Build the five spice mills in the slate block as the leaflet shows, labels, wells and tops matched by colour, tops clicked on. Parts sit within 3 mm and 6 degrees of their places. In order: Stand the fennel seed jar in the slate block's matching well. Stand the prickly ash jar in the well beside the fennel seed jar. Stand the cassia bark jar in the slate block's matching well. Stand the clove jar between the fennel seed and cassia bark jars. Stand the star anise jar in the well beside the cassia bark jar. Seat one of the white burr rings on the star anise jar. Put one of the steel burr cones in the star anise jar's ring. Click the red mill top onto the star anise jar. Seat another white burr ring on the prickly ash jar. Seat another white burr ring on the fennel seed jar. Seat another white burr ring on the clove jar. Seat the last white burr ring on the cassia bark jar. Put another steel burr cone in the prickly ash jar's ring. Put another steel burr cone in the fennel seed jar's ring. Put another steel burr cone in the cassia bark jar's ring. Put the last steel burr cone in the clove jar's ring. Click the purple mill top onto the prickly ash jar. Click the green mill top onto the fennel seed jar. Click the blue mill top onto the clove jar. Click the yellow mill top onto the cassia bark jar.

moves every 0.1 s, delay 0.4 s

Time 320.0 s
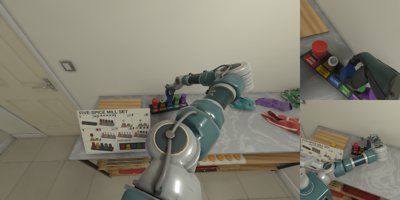C544 R545645406504599489459512591035t513521624i523572625m505571625r490543555l478542551e578549325 E430545

Rt508546480m501478491
R498504498
R498504499500500499500
hold
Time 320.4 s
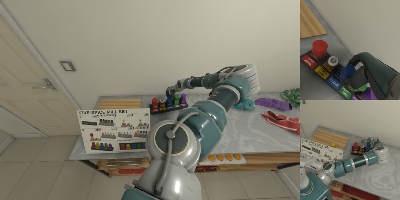C544 R545646406498600499459500591035t513521624i523572625m505570625r490543555l478542551e581550323 E430545

hold
R497499498
R497493499
R497489501497500498500
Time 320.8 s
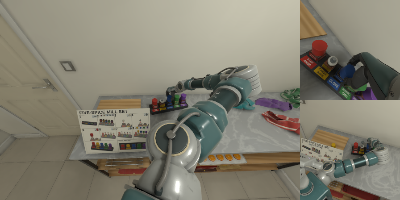C544 R545646406499600500459499591036t514520624i523571625m507571625r490543555l478542551e581549322 E430545

R498486501494500497500
R497486501493500497500
R496486502493500497500
R497487503494500497500
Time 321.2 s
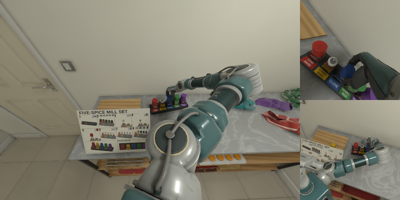C545 R545644405500600498459501591036t514521624i523572625m507571625r490543555l478542551e581547321 E430545

R497488503494500498500
R497492501
R498497499499500499500
hold
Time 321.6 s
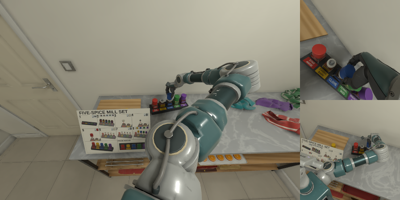C544 R544638406504599488459512591036t514521624i523572625m507571625r490543555l478542551e579546324 E430545

hold
R500504499501500499500
R500508498502500499500
R500510498
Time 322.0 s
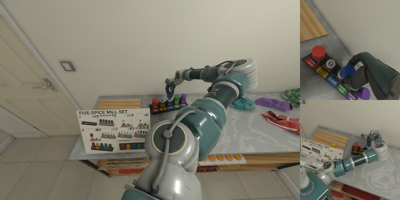C545 R544637407506599485460516590036t514521624i523572625m507571625r490543555l478542551e578545324 E430545

R500509498
R499507499
R498505499
R498504499t508546479
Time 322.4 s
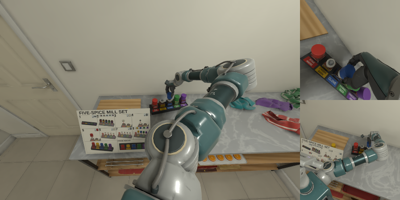C545 R544640407506599487460515590036t514521624i523572625m507571625r490543555l478542551e578546325 E430545

R499503498
R499502497
R500501496
R500500496
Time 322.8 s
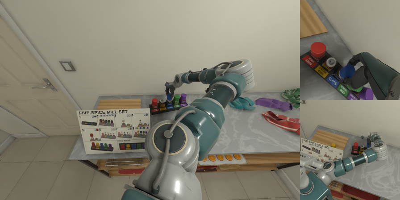C545 R544643407506599487460515590036t516521624i523572626m507571625r490543555l478542551e577547326 E430545

R500500496
R500501497501500500500
R499503497502500500500t504546480i497474491
R498502500
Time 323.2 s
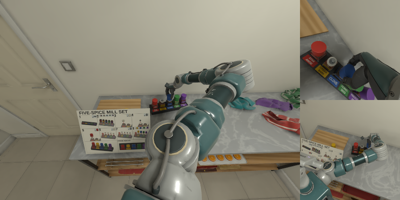C545 R545643406506599487460515590036t517521624i523572626m507571625r490543555l478542551e577547325 E430545

R498501502501500500500
R497502502
R498502500
R499502497
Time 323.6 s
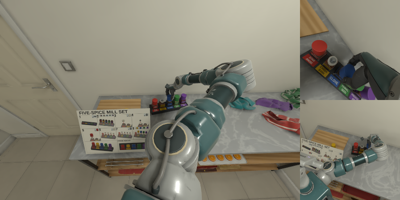C544 R545644406506599488460513591036t517521624i523572626m507571625r490543555l478542551e577547325 E430545

R500501496
R501500495501500500500
R501500495502500501500
R500501495505500502500
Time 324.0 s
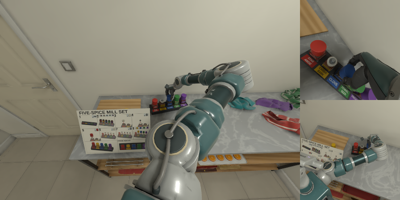C545 R545645406506599489460512591036t516521624i523572626m507571625r490543555l478542551e577548326 E430545

R499502496508500503500
R500503496507500503500
R500503497506500503500
Rt503546480i498474491
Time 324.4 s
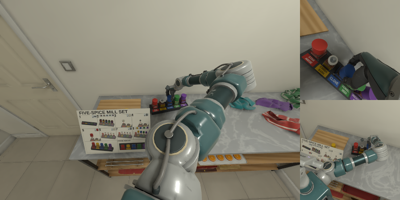C545 R545646405504600493459508591036t516521624i523572626m507571625r490543555l478542551e578547324 E430545

hold
R498499498
hold
hold
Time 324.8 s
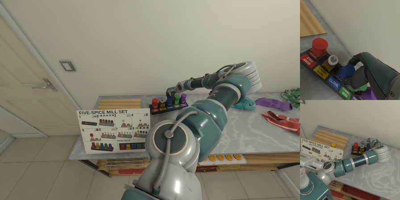C544 R545647405500600501459499591036t516521624i524572626m507571625r490543555l478542551e580547323 E430545

R498503498
R498506498t508545480
R498508499
R499510498
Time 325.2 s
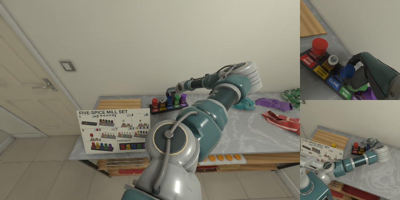C545 R545647405500600501459499591035t513521624i525572625m508571625r490543555l478542551e580547323 E430545

R499511498
R499512498t507546480i496476492
hold
R499509497
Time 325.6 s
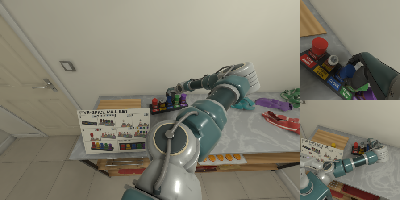C544 R545648406500600502460498591035t513521624i525571625m508571625r490543555l478542551e580549324 E430545

R499505497
R499500497
R499494497
R499489497
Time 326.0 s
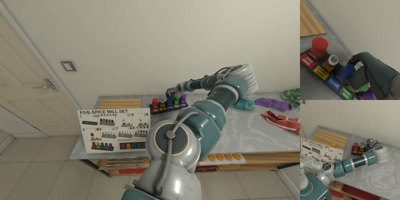C544 R545649407500600502460498591035t512521624i525571625m508571625r490543555l478542551e580550325 E430545

R499486497
R499488497
R498493498
hold
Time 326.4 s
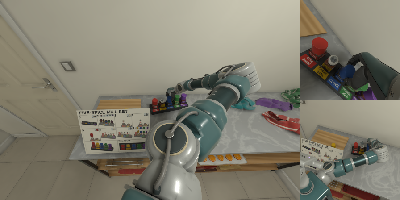C545 R545646405500600501459499591035t512521624i525571625m508571625r490543555l478542551e580547322 E430545

hold
R499505498
R498511498
R498510498
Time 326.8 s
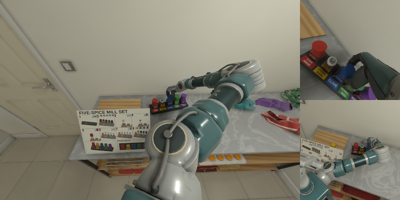C545 R545644405500600501459499591035t512521624i525571625m508571625r490543555l478542551e581546321 E430545

R498506498
hold
hold
hold
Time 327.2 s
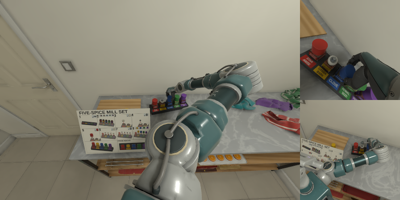C545 R545648405500600501459499591035t512521624i525571625m508571625r490543555l478542551e580547322 E430545

hold
R499499498t503525493i498488497m499488496
Rt501500500i500499500m500499500
R499498498t500499500i500501500m500501500
R499496498t500499500i500501500m500501500
R498487498t500499500i500502500m500502500
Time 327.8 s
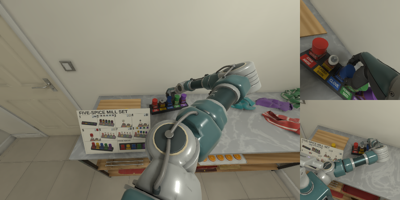C545 R545648405500600501459499591036t512520624i525571625m508571625r490543555l478542551e580548323 E430545

R496477498t500498500i500502500m500502500
R486475496500498500500t501493500i499508500m500507500r500498504l500498503
R474479493500494500500t502493500i499509500m499508500r500499503
R460487491500490500500t502496500i499505500m499505500r500498506l501498506
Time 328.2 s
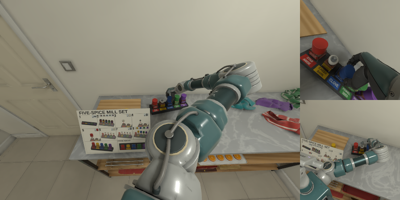C545 R545646405500600501459499591041t513518624i525574625m508574626r490543555l478542551e580546322 E430545

R451495489500488500500r500500504l500500504
R445500489499487500500t501501500i500499500r500500503l500500502
R444500488499487500500r500500502l500500502
R444501487500487500500r500500502
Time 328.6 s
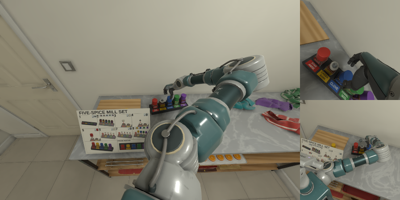C544 R536637403500600501452499588056t514511624i524582626m507582626r490541560l478540554e579541322 E430545

R446503487500486500500r500500502
R446506487500486500500r500500502l500500501
R446508487500485500500
R446510487499484500500r500499501
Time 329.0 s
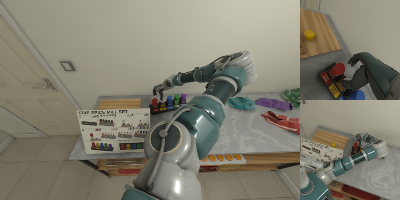C544 R510638397500600501434500575055t515512624i524582626m507582626r490541564l478540558e573541329 E430545

R447512487499484500500
R448515487500483500500l501499501
R449517487500483500500
R450518488500483500500
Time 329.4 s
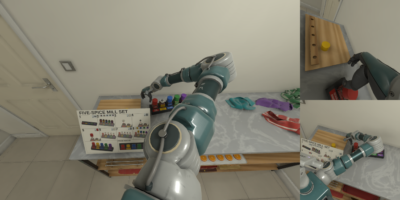C545 R488641392500600500419501558055t515512624i524582626m507582626r490540566l478540559e564546337 E430545

R452518488500484501500
R460514489500485501500
R470511491500487500500
R480511493500492500500
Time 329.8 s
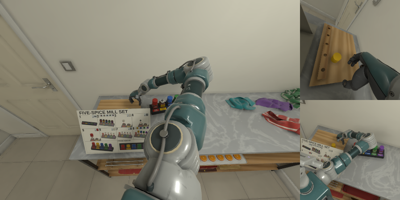C545 R469648388501600499408501539055t515512624i524582626m507582626r490540566l479539560e550554345 E430545

R487512494
R494508496
R498502497
hold
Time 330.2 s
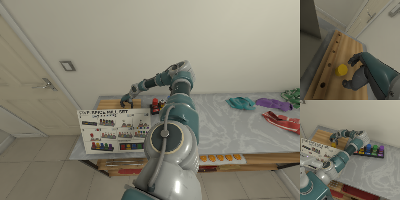C545 R455655385501600499402501521055t515512624i524582626m507582626r490540566l479539560e538559349 E430545

hold
hold
hold
R501498498
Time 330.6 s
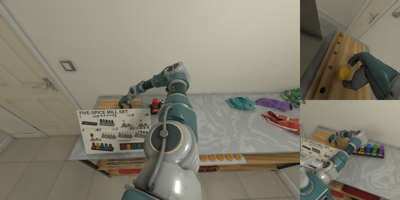C545 R453657384501600499402501521055t515512624i524582626m507582626r490540566l479539560e535560350 E430545

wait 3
R501507496
R502515496
R502518496
R501515497
